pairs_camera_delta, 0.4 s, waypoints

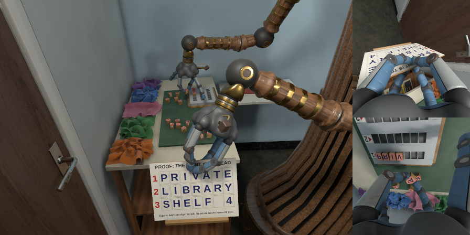R 61 -173 1333, -2 77 64, -72 43 -54, 19, tips 0 -19 179, 137 0 165, 0 20 179, -137 0 165. L 49 136 612, -44 89 11, -66 -24 -71, 4, tips 0 12 175, 11 0 175, 0 -12 176, -11 -1 176. Base. Camera 1484, -8 -83 -55

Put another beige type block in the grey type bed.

R: position x=+46 y=-1 z=+14 rotation rx=+1.4 ry=+27.4 rz=+26.3 grip=-15 thumb thumb_x=+0 thumb_y=+2 thumb_z=-1 index index_x=+0 index_y=+0 index_z=+0 middle middle_x=+0 middle_y=-4 middle_z=-2 ring ring_x=+0 ring_y=+0 ring_z=+0 | L: position x=+0 y=+0 z=-1 rotation rx=-0.2 ry=+0.0 rz=+0.0 grip=-4 thumb thumb_x=-6 thumb_y=-22 thumb_z=-16 index index_x=-34 index_y=-18 index_z=-30 middle middle_x=+17 middle_y=+38 middle_z=-35 ring ring_x=+33 ring_y=+15 ring_z=-28 | base forward=+0 left=+0 turn_left=+0.0
